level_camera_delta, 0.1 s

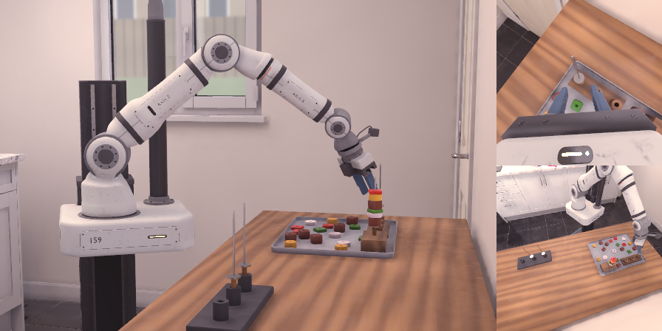R 345 320 1990, 44 87 21, 43 0 -90, 44. Base. Camera 432, 0 12 99, 100 0 0

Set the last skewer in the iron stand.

R505503502500500500478 B500500500
